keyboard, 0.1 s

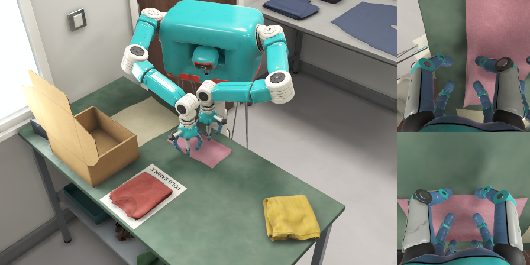R -78 1223 1356, -3 100 -2, -3 2 100, 53, tips 0 -34 123, 33 0 123, 0 33 123, -33 0 123. L 7 1222 1448, 1 100 2, 2 2 -100, 53, tips 0 33 123, 33 0 123, 0 -33 123, -33 0 123. Base. Camera 1257, -2 64 76, 100 3 0

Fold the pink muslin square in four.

R> f3 s1 L> a1 f3 s1
